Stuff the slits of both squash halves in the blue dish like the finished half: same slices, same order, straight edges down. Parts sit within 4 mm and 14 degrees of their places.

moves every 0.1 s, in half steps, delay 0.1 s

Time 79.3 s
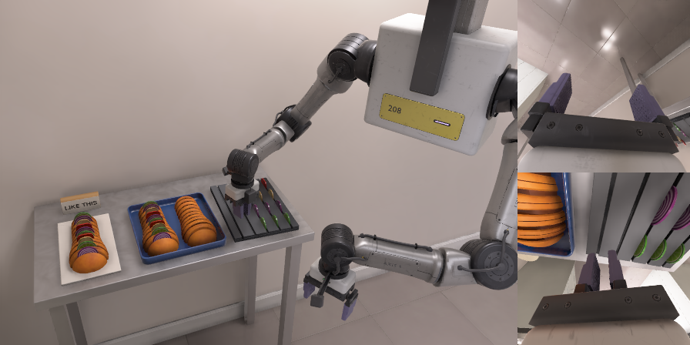C531 R499709535499600500581501558017e541663605 L548704439500600500421500562094e630662432

R580516534500550497500
R550516520502536499500
R521512508500518500500
R507510502500506500500
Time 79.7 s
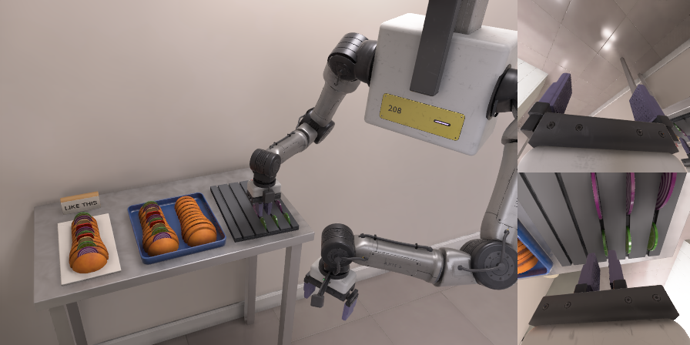C531 R511712540500600500594500534017e556665608 L548704439500600500421500562094e630662432

hold
hold
hold
R499518498e496498501
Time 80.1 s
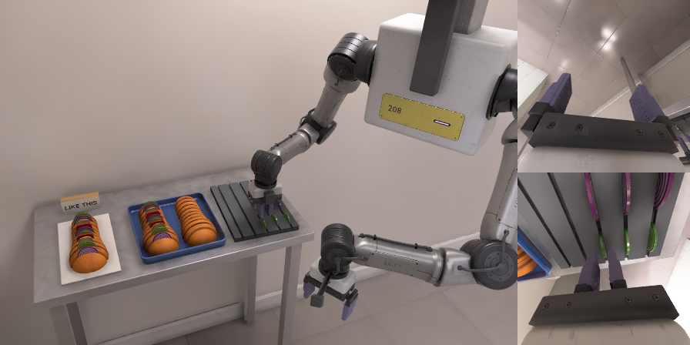C531 R511713540500600500594500534017e558666607 L548704439500600500421500562094e630662432

R499534498500500500497
R500536500
R500528500
R498518501
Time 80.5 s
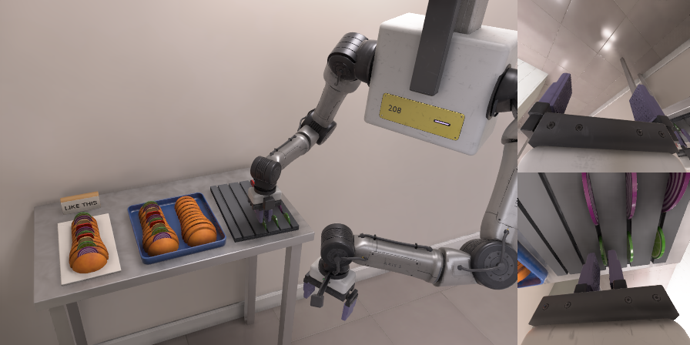C531 R511719540500600500594500534017e558666607 L548704439500600500421500562094e630662432

R500508500500500500497
R500504500
R500502500500500500497
R500500500
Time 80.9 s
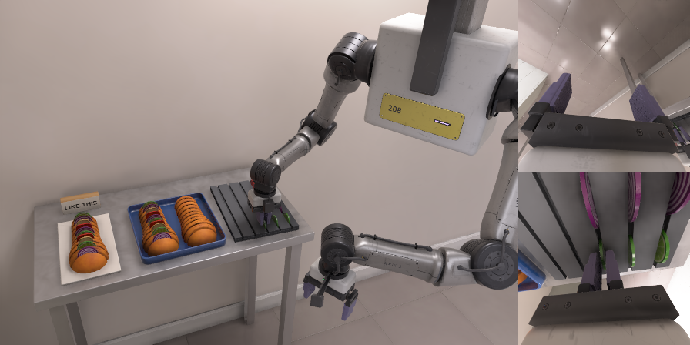C531 R511721540500600500594500534007e558666606 L548704439500600500421500562094e630662432

R500498500500500500497
hold
R500500500
hold
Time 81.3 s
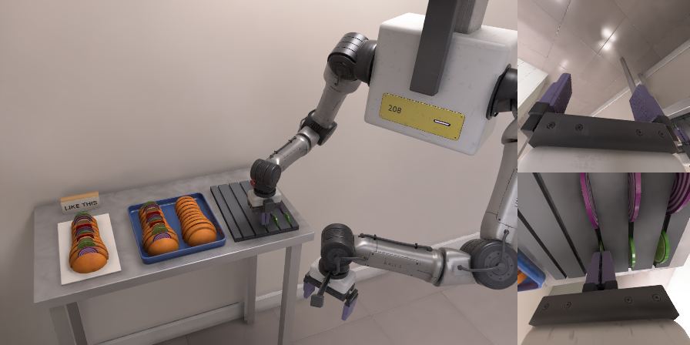C531 R511721540500600500594500534002e558666606 L548704439500600500421500562094e630662432

hold
R500480500
R498464501500498500500
R484468506500486500500
R465484512500470500500
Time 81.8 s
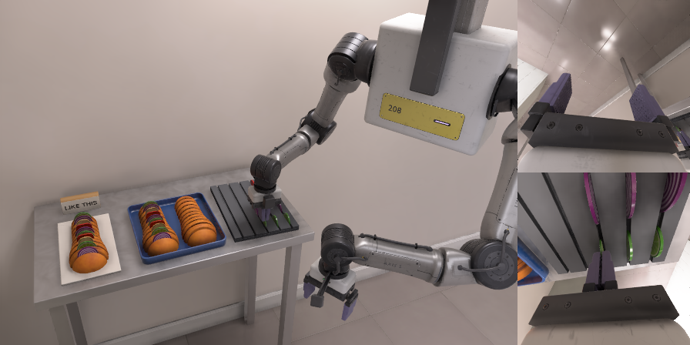C531 R511716541500600500594500535002e558666607 L548704439500600500421500562094e630662432

R430490524500450500500
R403486535500434500500e394444537
R387482541500426500500
R387482541500424500500
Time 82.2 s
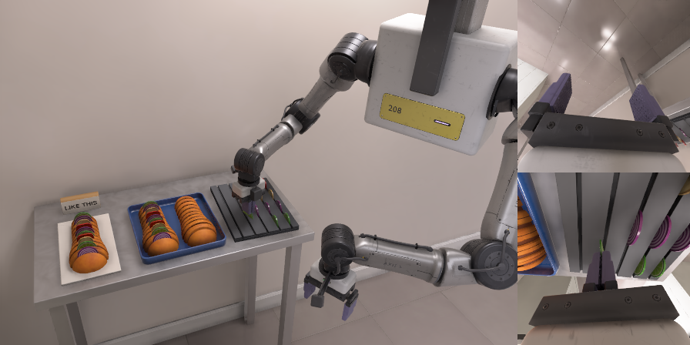C531 R492713547500600500569500573002e537655614 L548704439500600500421500562094e630662432

R388484539500424500500
R390484541500424500500
R388482542500422500500
R388482539498424501500
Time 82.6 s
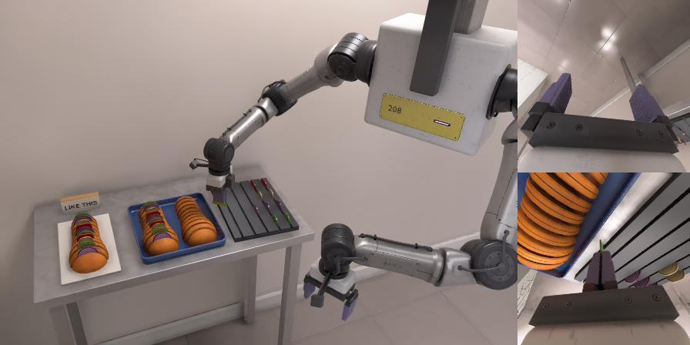C531 R472710555500600500527500596002e523644616 L548704439500600500421500562094e630662432

R388482539498424501500
R395484538500426500500
R419488529501440502500
R449492518501456502500
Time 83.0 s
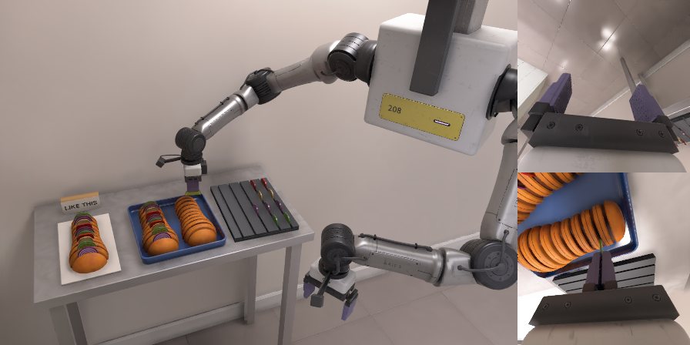C531 R449707563500600500475500597002e508633614 L548704439500600500421500562094e630662432

R478502508500476500500
R494506502
hold
hold
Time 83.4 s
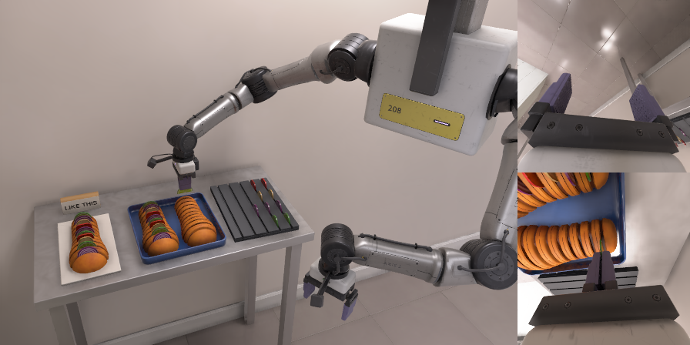C531 R445707565500600500461500592002e505631612 L548704439500600500421500562094e630662432

hold
hold
hold
R500518500
R498536501
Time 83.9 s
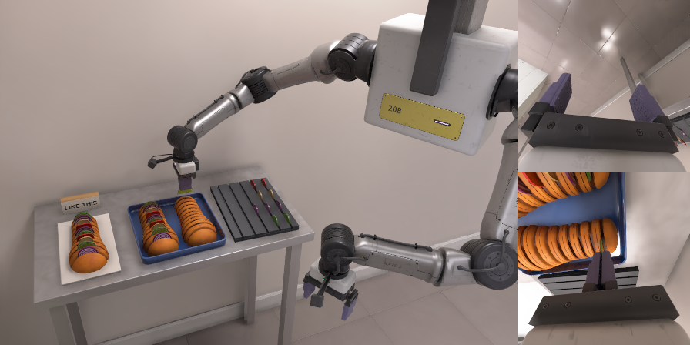C531 R445707564500600500461500592002e505631612 L548704439500600500421500562094e630662432

R500540500
R500532500500500500511
R500520500
R500512500
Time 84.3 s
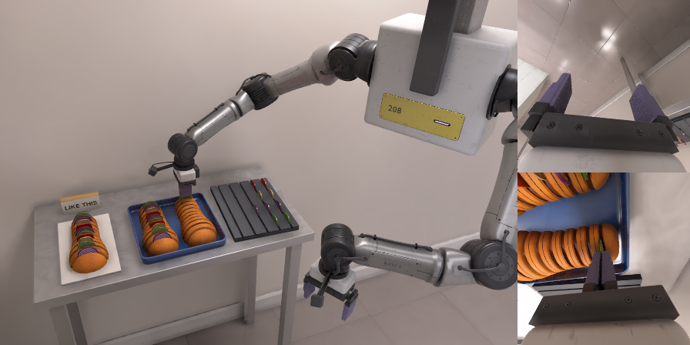C531 R445715565500600500461500592002e506636608 L548704439500600500421500562094e630662432

hold
hold
hold
hold
hold
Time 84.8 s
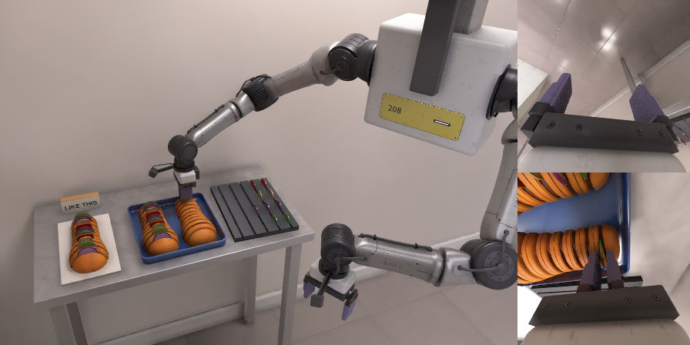C531 R445715565500600500461500592013e506637608 L548704439500600500421500562094e630662432

hold
R500480500
R502464499500502500500
R511470501500514500500
R530490498500530500504
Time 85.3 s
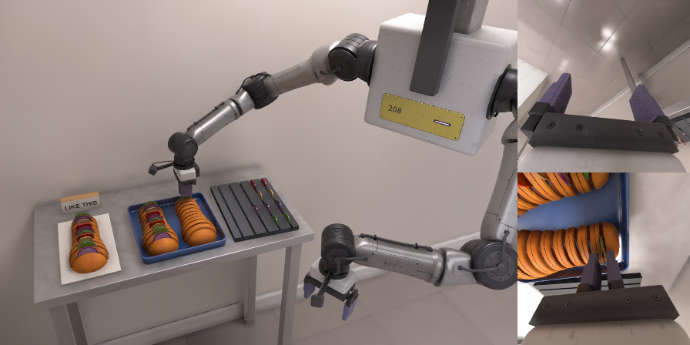C531 R445711564500600500462500593013e506633611 L548704439500600500421500562094e630662432

R563502493500550500500
R589504489500566500500
R601504491500574500500
R601504491500576500500
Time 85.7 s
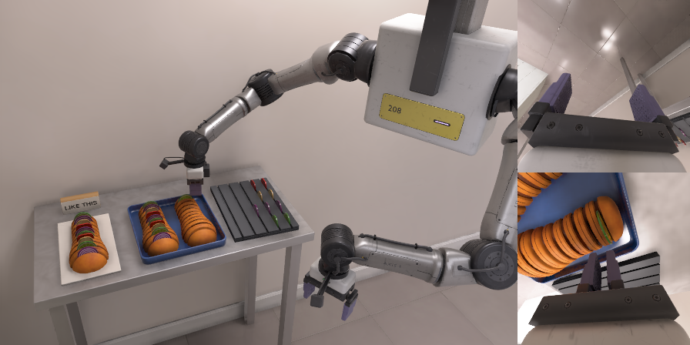C531 R459711563500600500500500600013e515636618 L548704439500600500421500562094e630662432

R601502488500578500500
R600502490500578500500
R601504488499576498500
R603504490499576498500
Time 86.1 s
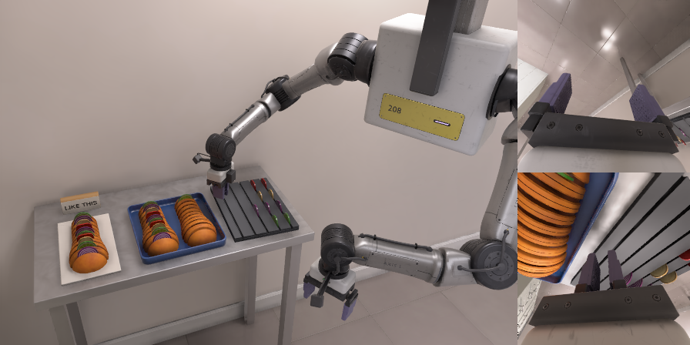C531 R478711561499600500547500588017e528642621 L548704439500600500421500562094e630662432

R603504490499576498500
R597502489500574500500
R574502491502560499500
R546502494502542499500e553522488
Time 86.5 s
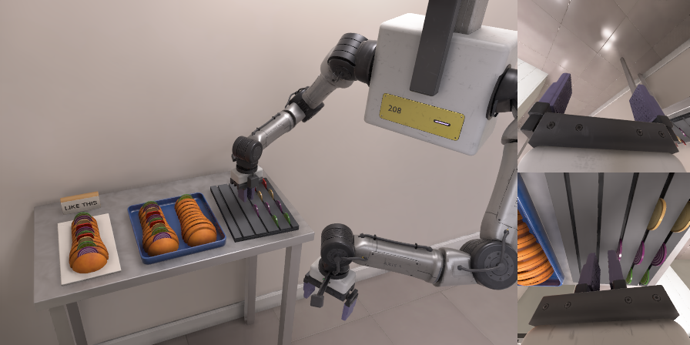C531 R501711558500600500588500547017e554654621 L548704439500600500421500562094e630662432

R519504497500522500500e524510495
R506506500
R500506500
hold
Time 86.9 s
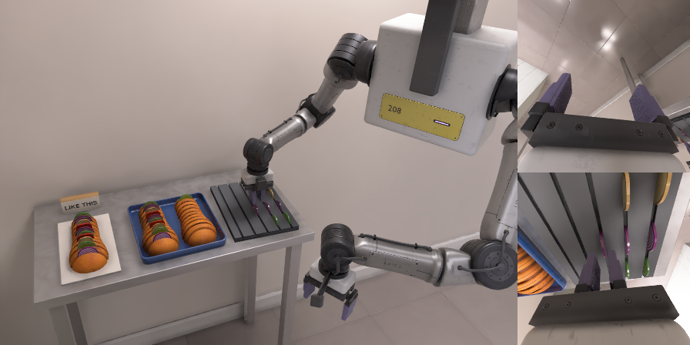C531 R505712558500600500594500533017e557656620 L548704439500600500421500562094e630662432

hold
hold
R500518500
R500534500500500500497
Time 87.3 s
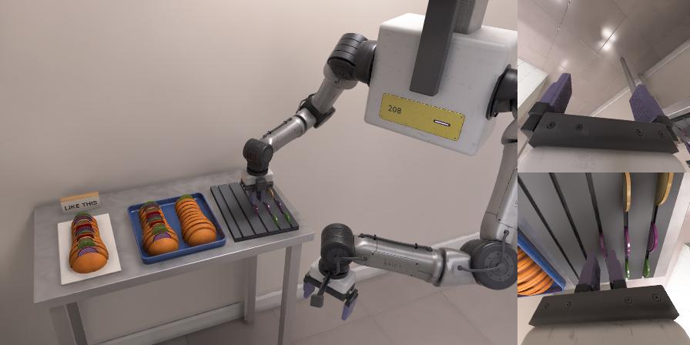C531 R505713558500600500594500534017e557656620 L548704439500600500421500562094e630662432

R502538499
R502528499
R500516500
R498508501500500500497
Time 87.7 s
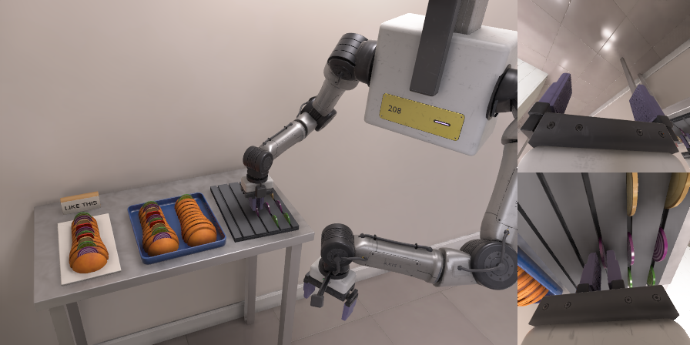C531 R505720558500600500594500534014e558658618 L548704439500600500421500562094e630662432

hold
R500502500500500500497
hold
R500500500500500500497
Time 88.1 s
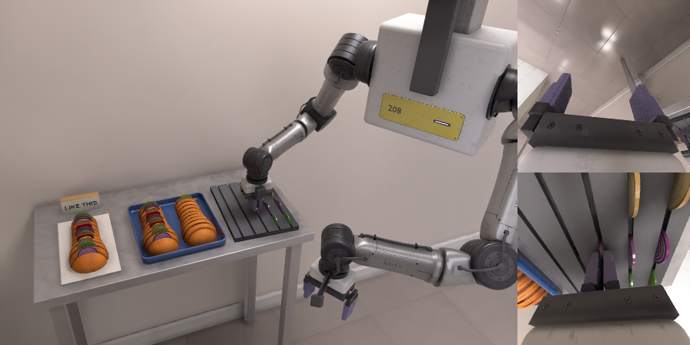C531 R505720558500600500594500534005e558658617 L548704439500600500421500562094e630662432

hold
hold
hold
R500480500
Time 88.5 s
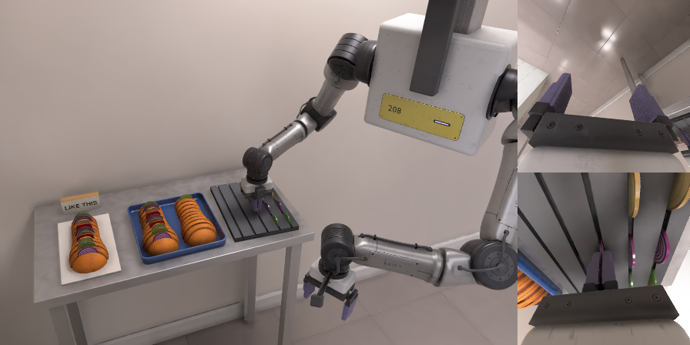C531 R505720558500600500594500534002e558658617 L548704439500600500421500562094e630662432

R498464501500498500507
R487468501500486500500
R470484499500472500500
R440488502500450500500e418468513
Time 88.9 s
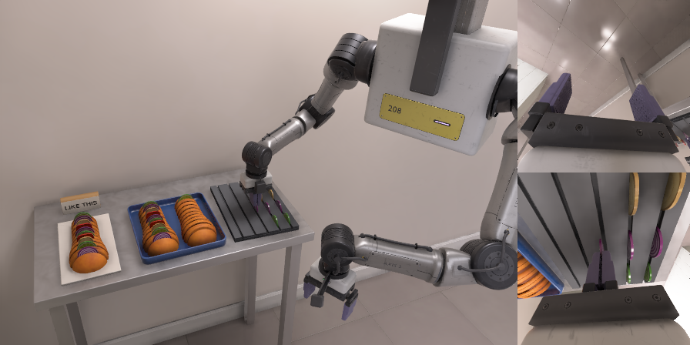C531 R503715558500600500592500540002e557656619 L548704439500600500421500562094e630662432

R415486503500434500500e393454514
R400482505500426500500
R401482502500424500500
R403482502500424500500
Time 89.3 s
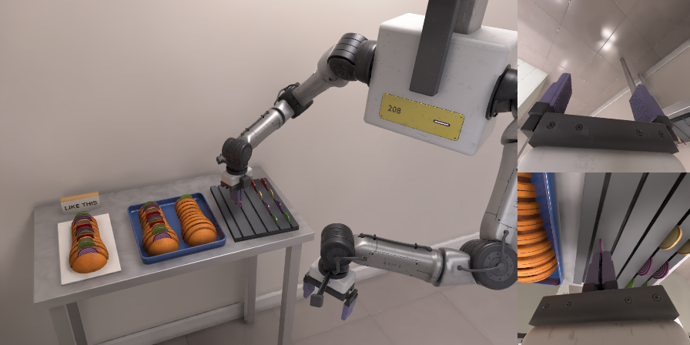C531 R483712559500600500558500582002e532645621 L548704439500600500421500562094e630662432

R403482502500424500500
R402482503500424500500
R401482502500424500500
R402482503500424500500
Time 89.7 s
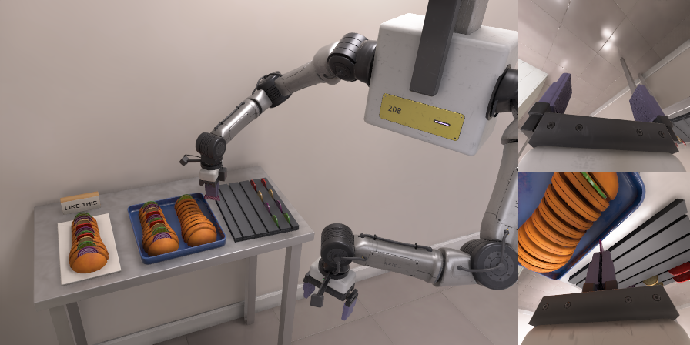C531 R463708559500600500507500600002e514635617 L548704439500600500421500562094e630662432

R406482502500426500500
R428486502500440500500
R456492501498458501500
R482502500498476501500
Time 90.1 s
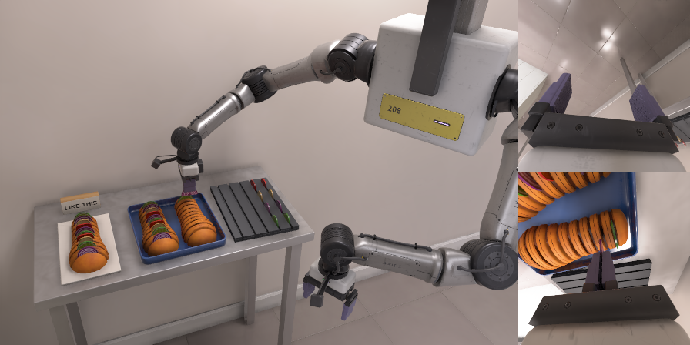C531 R447705560500600500465500594002e504630611 L548704439500600500421500562094e630662432

R497506500
R500506500
hold
hold
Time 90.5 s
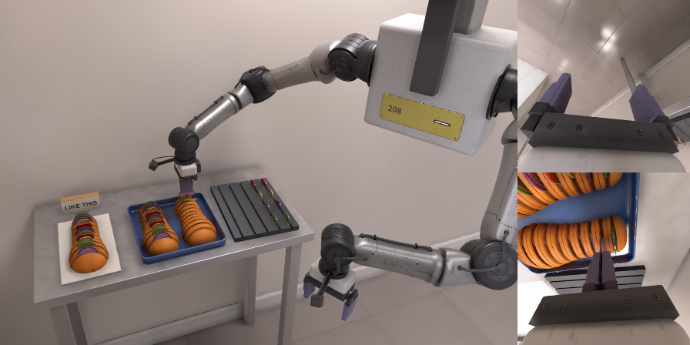C531 R447706560500600500461500592002e504631611 L548704439500600500421500562094e630662432

hold
R503518500
R503536500
R502542499
R500532500501500502510
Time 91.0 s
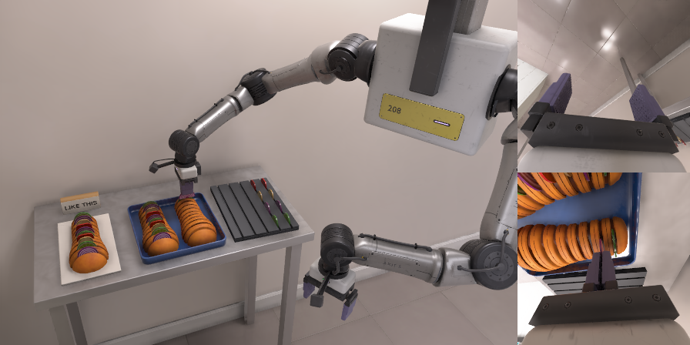C531 R447710560500600499461501592002e504633610 L548704439500600500421500562094e630662432

R500520500
R500512500
hold
hold
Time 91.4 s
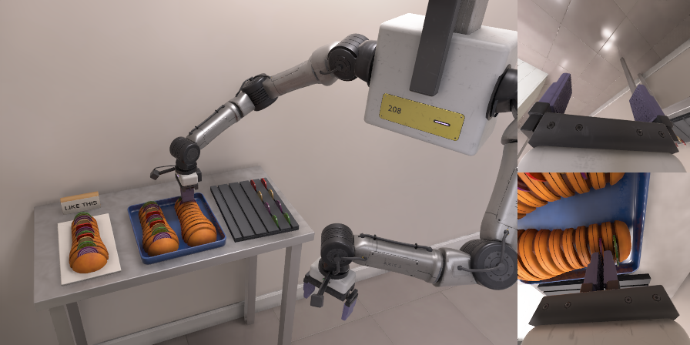C531 R447715560500600500461500592010e505636608 L548704439500600500421500562094e630662432

hold
hold
hold
R500480500
R503464500500502500500
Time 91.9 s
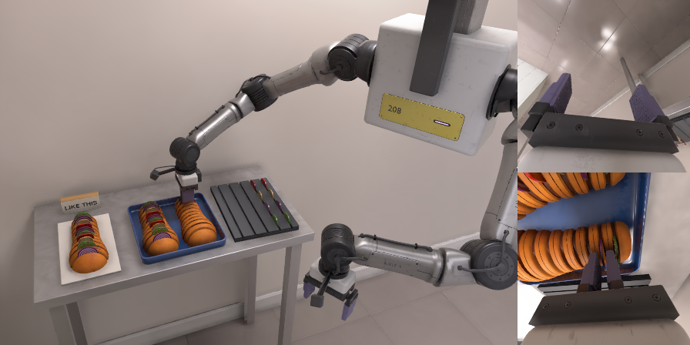C531 R447715560500600500461500592012e505636608 L548704439500600500421500562094e630662432

R512470505500514500500
R532492512500530500505
R565504520499550498500
R590506527499566498500
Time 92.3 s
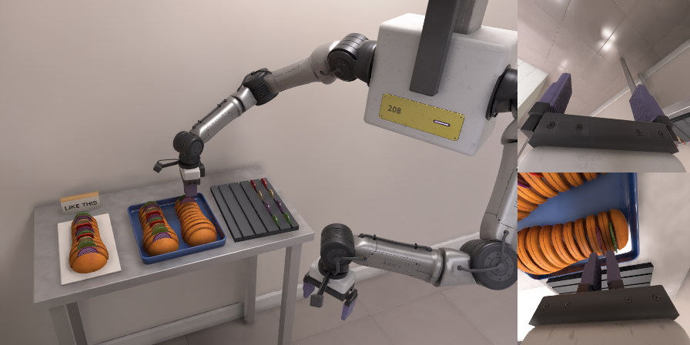C531 R454710562500600500480500598016e508633614 L548704439500600500421500562094e630662432

R604506534502576499500
R604504534502578499500
R604504534500578500500
R604504534500576500500
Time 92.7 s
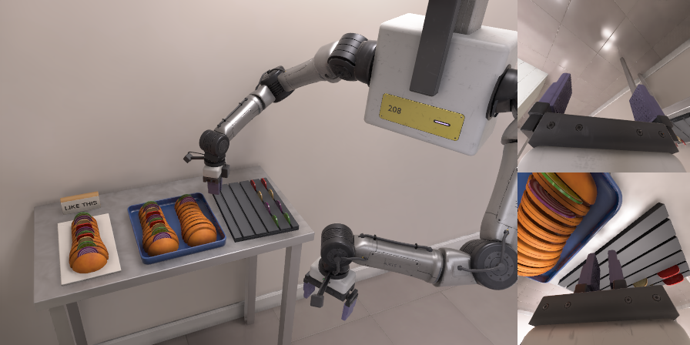C531 R475711568500600500534500594017e526635626 L548704439500600500421500562094e630662432

R606504532500576500500
R604504531500576500500
R604504531499578498500
R600506532499574498500
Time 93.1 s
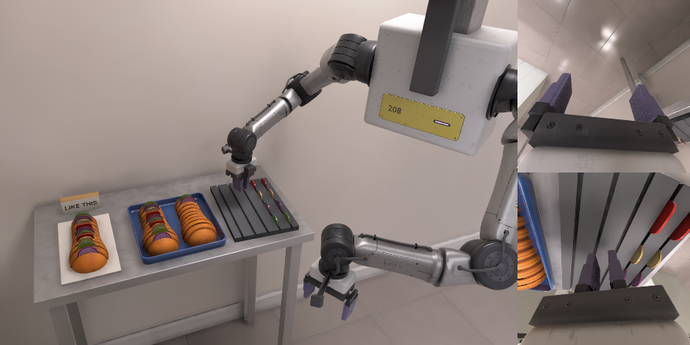C531 R494711574500600500574500567017e545640630 L548704439500600500421500562094e630662432

R575504525500560500500
R547504514500542500500
R518504505500520500500
R507506502502506499500
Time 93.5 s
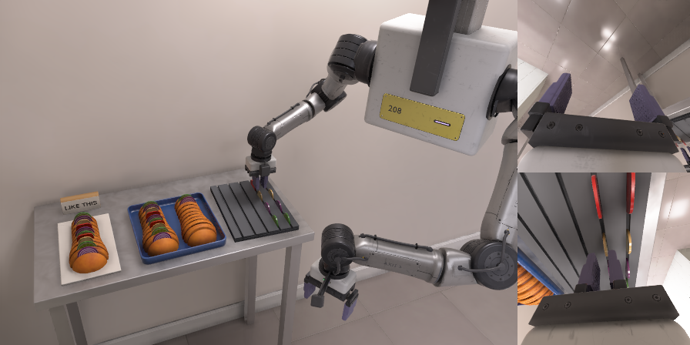C531 R508712579500600499594500534017e567644631 L548704439500600500421500562094e630662432

hold
R500502500
hold
hold
R499520498e496502498
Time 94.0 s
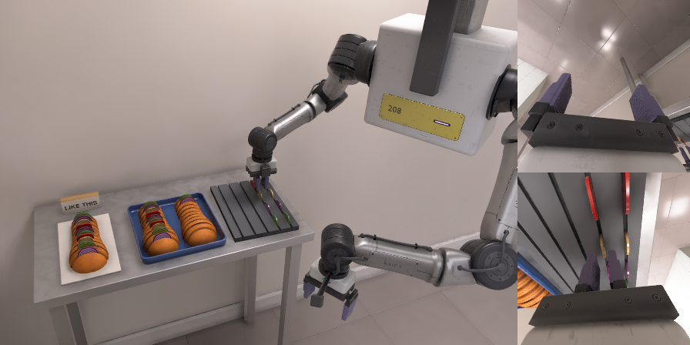C531 R509713579500600500594500534017e568645630 L548704439500600500421500562094e630662432

R497536500500500500497
R498538501
R500528500
R501518502500500500497
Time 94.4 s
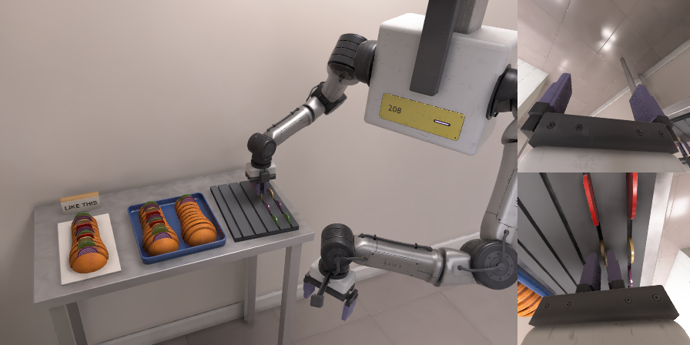C531 R508719579500600500594500534014e568646629 L548704439500600500421500562094e630662432

R500508500
R500504500500500500497
hold
R500500500500500500497
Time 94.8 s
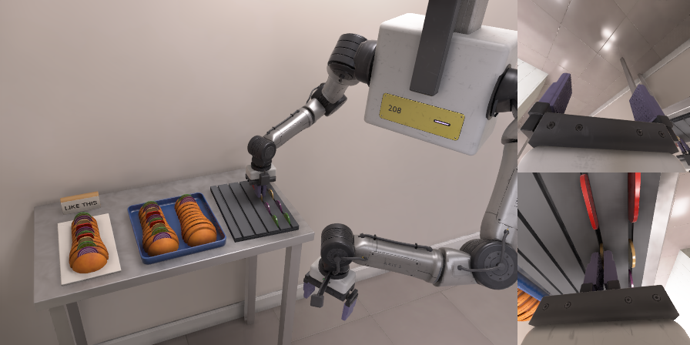C531 R508721579500600500594500534006e568647628 L548704439500600500421500562094e630662432

hold
R500496500
R500480500
R499466498500498500500
